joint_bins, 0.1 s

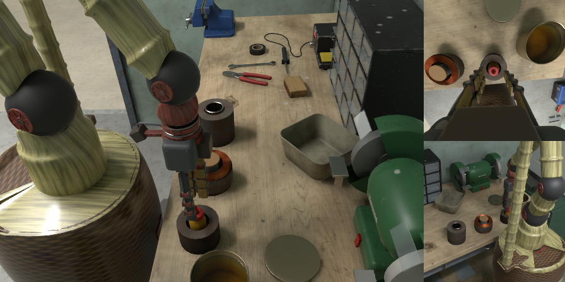R joints 16 -20 37 128 0 34 -12, 320 -82 122, 0 -1 -100, -7 -100 1, 48. Torso joints 254. Camera 446 -580 693, -12 76 -64, 99 9 -8

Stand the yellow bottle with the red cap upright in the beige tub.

128 130 131 128 128 123 128 92 128
